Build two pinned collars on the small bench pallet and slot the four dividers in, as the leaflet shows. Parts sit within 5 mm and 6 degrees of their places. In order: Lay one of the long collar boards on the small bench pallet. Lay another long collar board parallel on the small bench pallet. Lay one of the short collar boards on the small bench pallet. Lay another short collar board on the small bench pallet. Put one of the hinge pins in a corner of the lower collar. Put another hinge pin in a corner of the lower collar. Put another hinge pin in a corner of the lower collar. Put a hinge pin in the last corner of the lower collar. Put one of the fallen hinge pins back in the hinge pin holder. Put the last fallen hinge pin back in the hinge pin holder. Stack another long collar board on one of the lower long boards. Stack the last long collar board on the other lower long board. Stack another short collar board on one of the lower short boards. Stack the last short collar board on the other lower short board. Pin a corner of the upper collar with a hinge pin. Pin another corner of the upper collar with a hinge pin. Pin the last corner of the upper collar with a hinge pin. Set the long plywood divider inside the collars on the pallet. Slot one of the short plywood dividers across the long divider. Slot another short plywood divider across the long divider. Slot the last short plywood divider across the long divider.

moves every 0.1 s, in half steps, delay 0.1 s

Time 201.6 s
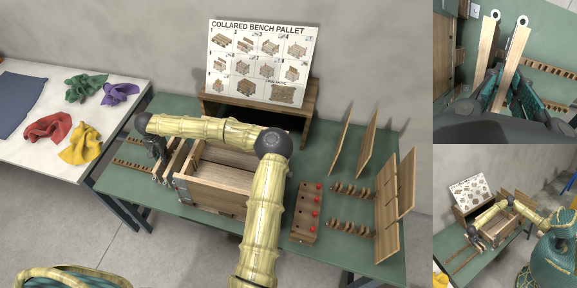C552 R416728415500600501406500534018e527660368

R500406502e499456487
R502408500500502500500e494458488
R500406500500504500500e493454486
R502404500502510498500e493450484
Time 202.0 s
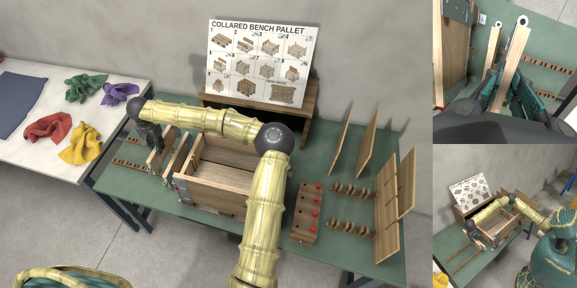C552 R416708415500600500406500535018e526650366

R504398501502516498500e494448482
R506392499502526500500e492444480
R510388502500532500500e493442476
R512386501500536498500e489440475
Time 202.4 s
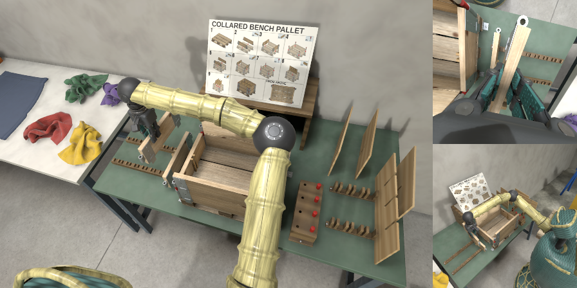C552 R417686415500600500413499549018e525639361

R510390500502538498500e489444475
R512410501502546500500
R516436502500554500500
R522466503500566500500
